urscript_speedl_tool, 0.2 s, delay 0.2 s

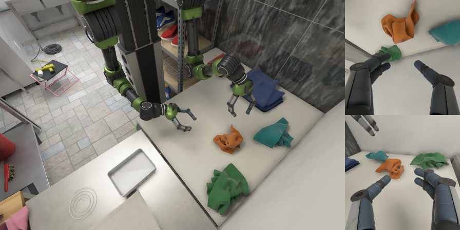R 79 710 440, 85 26 -45, -47 0 -88, 50, tips 0 -34 145, 12 33 146, -12 33 147. L 309 626 446, 7 85 -52, 99 -1 11, 50, tips 0 34 145, 12 -33 147, -12 -33 147. Base. Camera 1710, -2 82 57, 100 2 0

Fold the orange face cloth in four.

speedl(in_tool([0.000, 0.000, 0.000, 0.00, 0.00, 0.00]), a=5) # right
rq_move(153) # right
set_thumb([0.000, 0.000, 0.000]) # right
set_index([0.000, 0.000, 0.000]) # right
set_middle([0.000, 0.000, 0.000]) # right
speedl(in_tool([0.099, 0.023, 0.033, 0.10, 0.47, 0.42]), a=5) # left
rq_move(153) # left
set_thumb([0.000, 0.000, 0.000]) # left
set_index([0.000, 0.000, 0.000]) # left
set_middle([0.000, 0.000, 0.000]) # left
set_base([0.000, 0.000, 0.00])
